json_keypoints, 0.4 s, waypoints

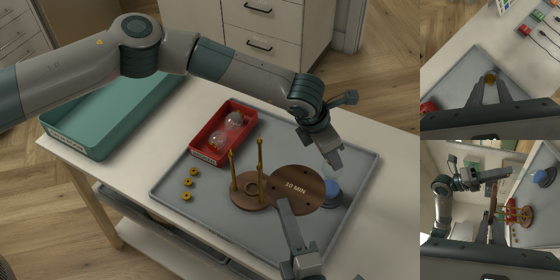R 616 0 219, 36 93 0, 0 0 -100, 10. L 811 59 173, 33 -9 -94, -25 -97 0, 31. Base. Camera 309 -376 1015, 27 60 -76, 84 -52 -11
{"right": {"points": [572.3, -111.8, 219.2, 616.0, -0.1, 234.3, 616.0, -0.1, 203.9]}, "left": {"points": [771.3, 69.4, 285.7, 804.6, 34.3, 172.9, 817.3, 83.8, 172.8]}, "base": [0.0, 0.0, 0.000]}

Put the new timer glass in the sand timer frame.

{"right": {"points": [572.3, -111.6, 219.2, 615.9, 0.1, 229.4, 615.9, 0.2, 209.4]}, "left": {"points": [767.7, 73.1, 426.6, 801.5, 40.5, 313.8, 812.9, 85.0, 313.7]}, "base": [-0.1, 0.0, 0.000]}
